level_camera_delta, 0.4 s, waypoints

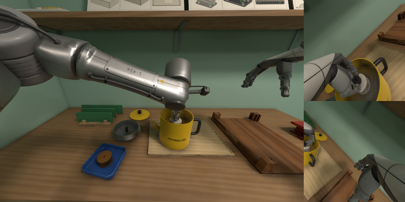R 432 118 381, 0 100 0, -24 0 97, 104, tips 9 -10 133, 25 112 135, 7 113 135, -11 113 131. L 113 257 404, -1 100 0, -23 0 -97, 20, tips 15 -30 134, 26 -67 135, 6 -67 134, -11 -44 63. Base. Head -14 24. Camera 410, 0 41 91, 100 0 0

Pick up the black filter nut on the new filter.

R501500500500500500500 L502500499499599499485t500487496i499508498m500504499r500499497 E499501
